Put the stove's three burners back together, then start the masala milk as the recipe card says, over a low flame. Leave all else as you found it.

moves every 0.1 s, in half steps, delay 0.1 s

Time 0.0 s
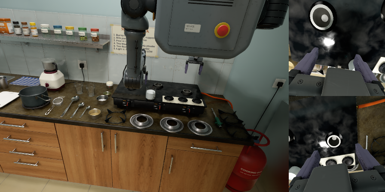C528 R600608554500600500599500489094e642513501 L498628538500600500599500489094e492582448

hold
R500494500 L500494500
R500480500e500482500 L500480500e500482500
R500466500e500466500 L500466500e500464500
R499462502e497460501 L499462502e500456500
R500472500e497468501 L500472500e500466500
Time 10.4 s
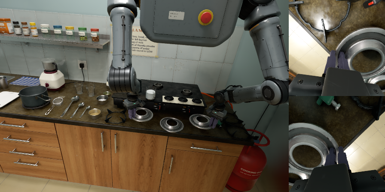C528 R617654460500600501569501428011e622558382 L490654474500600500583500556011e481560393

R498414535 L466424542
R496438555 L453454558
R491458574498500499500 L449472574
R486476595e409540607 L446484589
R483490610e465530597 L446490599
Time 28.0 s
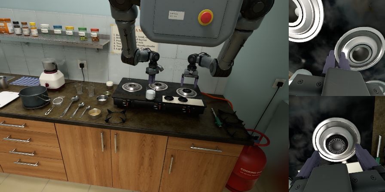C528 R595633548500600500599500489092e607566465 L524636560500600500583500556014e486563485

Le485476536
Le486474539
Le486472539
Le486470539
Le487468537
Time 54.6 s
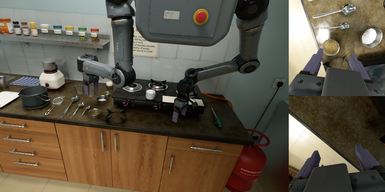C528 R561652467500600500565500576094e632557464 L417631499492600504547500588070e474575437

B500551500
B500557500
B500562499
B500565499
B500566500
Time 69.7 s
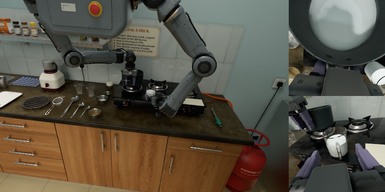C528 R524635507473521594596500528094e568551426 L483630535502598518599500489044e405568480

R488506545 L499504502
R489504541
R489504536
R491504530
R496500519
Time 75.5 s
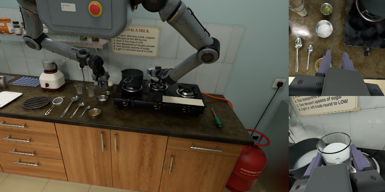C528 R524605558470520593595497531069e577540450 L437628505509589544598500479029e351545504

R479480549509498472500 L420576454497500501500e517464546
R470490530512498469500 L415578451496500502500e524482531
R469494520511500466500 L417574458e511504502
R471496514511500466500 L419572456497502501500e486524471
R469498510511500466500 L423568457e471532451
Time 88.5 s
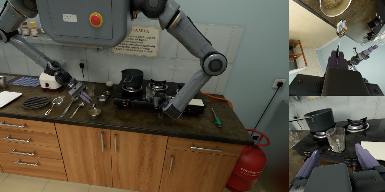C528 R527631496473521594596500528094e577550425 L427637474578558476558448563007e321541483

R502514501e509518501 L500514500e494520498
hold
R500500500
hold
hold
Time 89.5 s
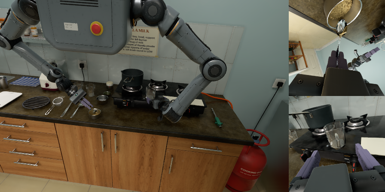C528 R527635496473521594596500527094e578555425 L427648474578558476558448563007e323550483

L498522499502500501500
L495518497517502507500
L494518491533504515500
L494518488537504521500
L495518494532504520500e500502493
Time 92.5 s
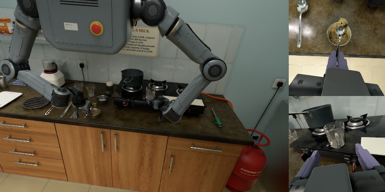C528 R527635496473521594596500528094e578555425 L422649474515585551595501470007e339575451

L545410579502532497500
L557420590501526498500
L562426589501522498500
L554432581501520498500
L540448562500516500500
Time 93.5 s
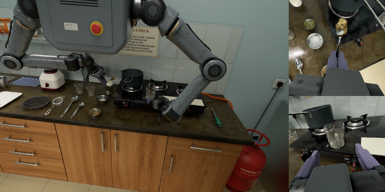C528 R527635496473521594596500527094e578555425 L443617508534584543578500438007e337572464

L528476541500508500500
L524476543499508502500
L529476549499508502500
L543480561499506502500
L553478578501508503500
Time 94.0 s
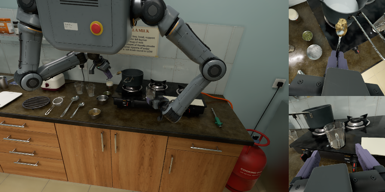C528 R527635496473521594596500527094e578555425 L452610521538584538572499431007e379589438

L562482586501508503500
L568488588499508502500
L559492577499506502500
L545494555499504502500
L524496531
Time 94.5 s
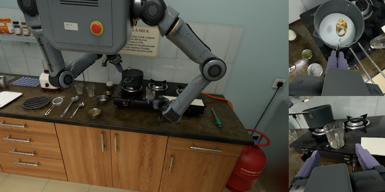C528 R527635496473521594596500527094e578555425 L468606542539585535568500426007e401589453

hold
hold
hold
R500500500
hold
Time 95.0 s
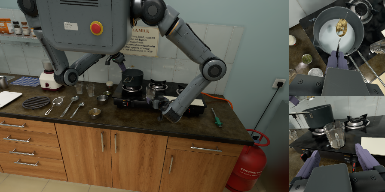C528 R527635496473521594596500527094e578555425 L471606545538586535567500426007e403588458

hold
hold
Le503498514
Le503498524
L501500503e505496525
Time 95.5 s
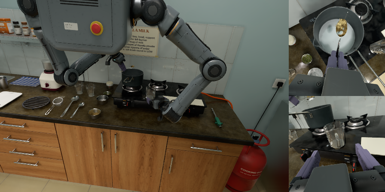C528 R527635496473521594596500527094e578555425 L471606545538586535567500426007e403588460

Le505496525
Le501494527
Le496494531
Le492494536
Le487492540
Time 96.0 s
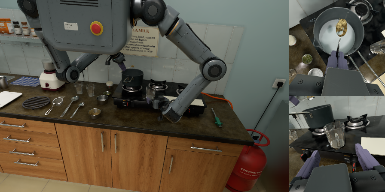C528 R527635496473521594596500527094e578555425 L471606546538585535567500426007e401587470

Le479492544
Le469488552
Le458484558
Le450480562
Le446474565
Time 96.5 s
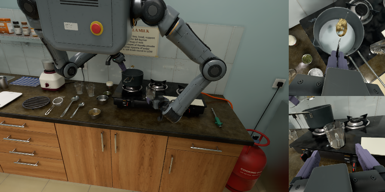C528 R527635496473521594596500527094e578555425 L471606546538586535567500426007e393585481

Le446468565
Le446462565
Le450456565
Le454452563
Le461448560
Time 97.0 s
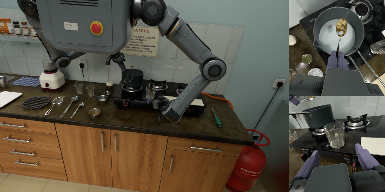C528 R527635496473521594596500527094e578555425 L471606546538586535567500426007e379575499

Le465442558
Le470438557
L501500498495498494500e476454539
L505504496486494488500
L508506491476488479500
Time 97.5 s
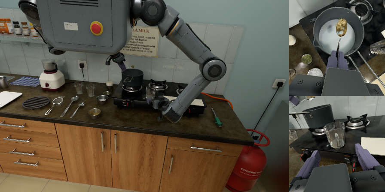C528 R527635496473521594596500527094e578555425 L471606545540585533568496427007e369561513

L515506489466480469500
L516506487460474463500
L518506488457474461500
L520502489456474458500
L518500491456472458500
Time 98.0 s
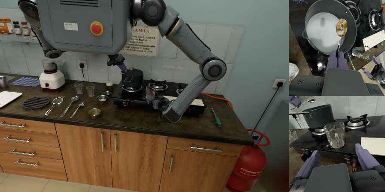C528 R527635496473521594596500527094e578555425 L475608542561578514573451452007e364568503

L517498492457472461500
L516498494458474462500
L517496497460474460500
L516494499458474459500
L514492500457474461500e502526451
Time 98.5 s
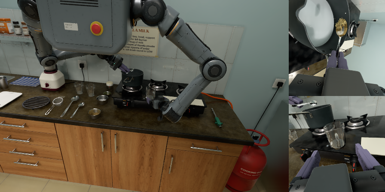C528 R527635496473521594596500527094e578555425 L480607541582556506557418492007e363575493

L512492504457472461500
L510492507458472459500
L508494506457474461500
L507494507463478465500
L504494508474482475500
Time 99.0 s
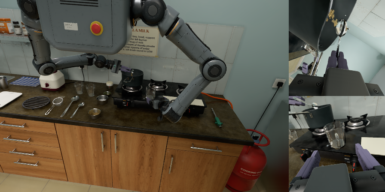C528 R527635496473521594596500527094e578555425 L483605542597522513515411543007e367584476

L501496506484490484500
L502498501493496493500
L492492494498500499500
L478478482501506503500
L457468468502516504500
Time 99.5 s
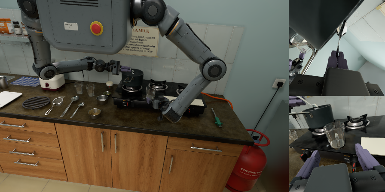C528 R527635496473521594596500527094e578555425 L483604542597514518502415553007e368585472

L436460449504526505500
L419470434504534505500
L410490426505542506500
L408508422504548508500
L409522420504548508500e431444540
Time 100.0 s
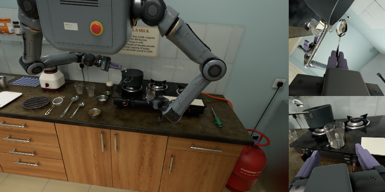C528 R527635496473521594596500528094e578555425 L462597526597520489522414546007e347576475

L412540420504546508500
L418556422504544508500
L425566422504542508500e473462540
L428570424504542508500e474452552
L425570426504540508500e481452555
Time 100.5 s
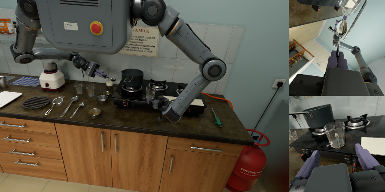C528 R527635496473521594596500527094e578555425 L442608506586527456542415530007e337566482

L423570428504540508500e493456553
L425572426504540508500e505464552
L423570428504540508500e515472549
L434574437504534508500e525484544
L448584452504526505500e539502539
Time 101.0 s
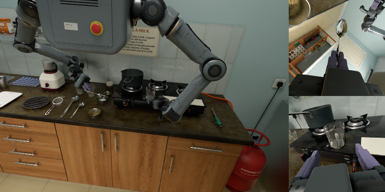C528 R527635496473521594596500527094e578555425 L419629484559534427556417507007e338555499

L468580468502518504500
L487562486
L498538496
L500516500
L499504502
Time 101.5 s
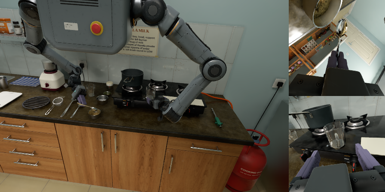C528 R527635496473521594596500527094e578555425 L414645479551536422558419500007e346559502

hold
hold
L502520501
L500542500
L503548499
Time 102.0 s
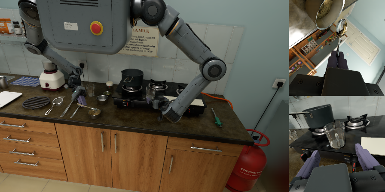C528 R527635496473521594596500527094e578555425 L413648479551537422558419500007e348560502

L501546498
L500534500
L500520500504502501500
L500514500520502502500
L500512500537500503500
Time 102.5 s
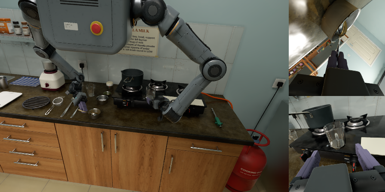C528 R527635496473521594596500527094e578555425 L414658479550537422558419498007e357565503

L498508503542498507500
L501506506539496510500
L504504508537494513500
L502502504535492517500
L501502503531488522500
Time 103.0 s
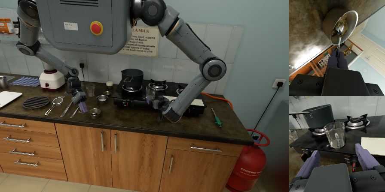C528 R527635496473521594596500528094e578555425 L414660480546569444566431470007e336558493

L502502504529484525500e471484482
L505500503527482528500
L506500502525480527500
L500502500521488515500
L494504498516500501500
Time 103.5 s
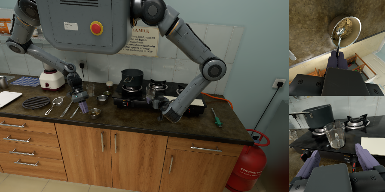C528 R527635496473521594596500527094e578555425 L415660480534589471584457467007e330556488

L493504500515508496500
L496502499516508494500
L496500499521508495500
L494502498525508495500
L494504498529510496500
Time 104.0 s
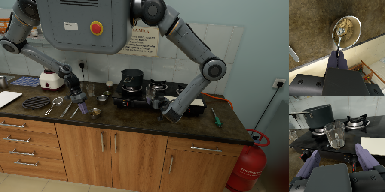C528 R527635496473521594596500527094e578555425 L414661480535592482581461457007e327554485

L497506498532512495500
L496510499539512496500
L495512497547512498500
L495508497552512502500e498518460
L496502495554510503500e508528460
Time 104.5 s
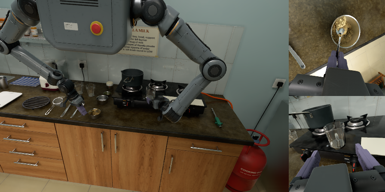C528 R527635496473521594596500527094e578555425 L412664480537592514573480435007e323555474

L498486489547506503500
L500466483534502504500
L509438494517502500500
L521416512505504496500
L536406537501504496500
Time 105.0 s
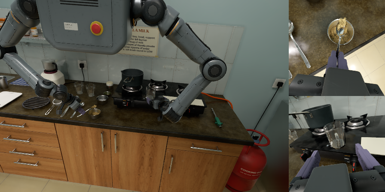C528 R527635496473521594596500527094e578555425 L413656477537585538570502429007e323558466

L552406555e495482533
L563414568499502497500e507490546
L567424575
L566430577500502500500
L566432577e527496570
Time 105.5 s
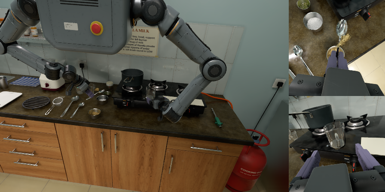C528 R527635496473521594596500527094e578555425 L428630494540584538569500427007e323554478

L559438570500502500500e531492575
L550446561e540490579
L546454556498502499500e552496580
L548458560e568506574
L552462565e583510569
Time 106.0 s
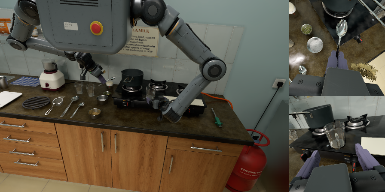C528 R527635496473521594596500527094e578555425 L442616511541583538568500426007e332552495

L559466572498500503500
L569474584
L575482588498502503500
L576490587498502503500
L566494577498500503500e575486542
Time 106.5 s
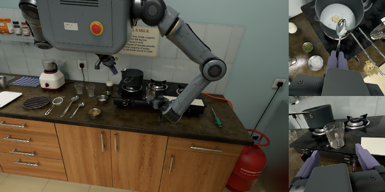C528 R527635496473521594596500527094e578555425 L460607532540584536567500426007e356554513

L547496555
L528496534
L511500512
L502500504500500500500
L498500499
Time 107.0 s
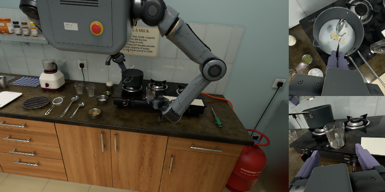C528 R527635496473521594596500527094e578555425 L471606546538585535567500426007e369552520

hold
hold
hold
hold
hold
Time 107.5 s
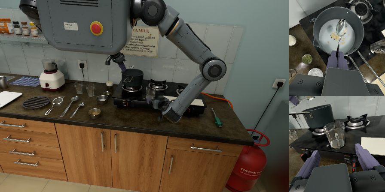C528 R527635496473521594596500527094e578555425 L471606545538586535567501426007e369552520

hold
hold
hold
hold
hold
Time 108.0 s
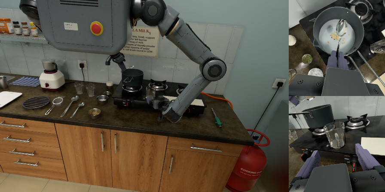C528 R527635496473521594596500527094e578555425 L471606545538586535567500426007e369552520

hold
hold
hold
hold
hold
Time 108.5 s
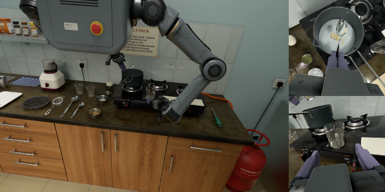C528 R527635496473521594596500527094e578555425 L471606545538586535567500426007e369552520

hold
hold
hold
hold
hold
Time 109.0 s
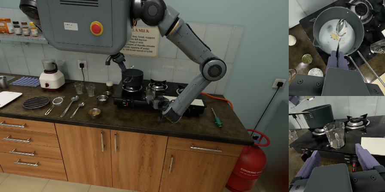C528 R527635496473521594596500527094e578555425 L471606545538586535567500426007e369552520

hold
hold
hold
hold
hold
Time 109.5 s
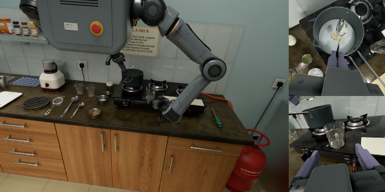C528 R527635496473521594596500527094e578555425 L471606545538586535567500426007e369552520

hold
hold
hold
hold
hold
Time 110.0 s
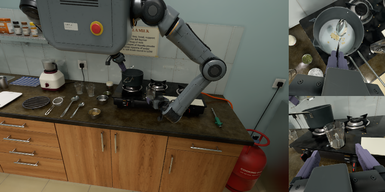C528 R527635496473521594596500527094e578555425 L471606545538586535567500426007e369552520

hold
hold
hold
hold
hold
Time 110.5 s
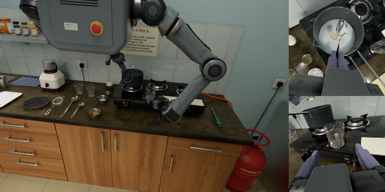C528 R527635496473521594596500527094e578555425 L471606545538586535567500426007e369552520

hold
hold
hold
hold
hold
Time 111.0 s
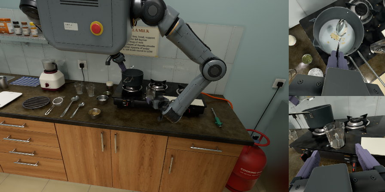C528 R527635496473521594596500527094e578555425 L471606545538586535567500426007e369552520

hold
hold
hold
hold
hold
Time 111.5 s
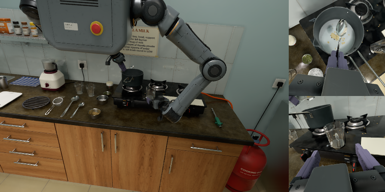C528 R527635496473521594596500527094e578555425 L471606545538586535567500426007e369552520

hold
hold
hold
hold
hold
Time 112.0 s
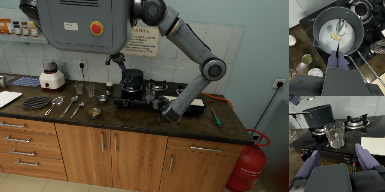C528 R527635496473521594596500527094e578555425 L471606545538586535567500426007e369552520

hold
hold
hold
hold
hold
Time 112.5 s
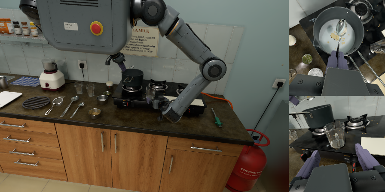C528 R527635496473521594596500527094e578555425 L471606545538586535567500426007e369552520

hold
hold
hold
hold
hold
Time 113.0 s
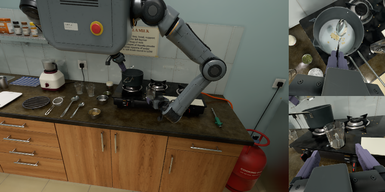C528 R527635496473521594596500527094e578555425 L471606545538586535567500426007e369552520

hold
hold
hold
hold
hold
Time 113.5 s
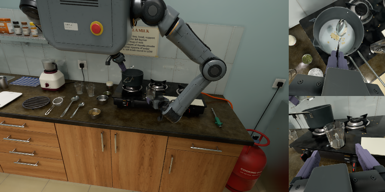C528 R527635496473521594596500527094e578555425 L471606545538586535567500426007e369552520

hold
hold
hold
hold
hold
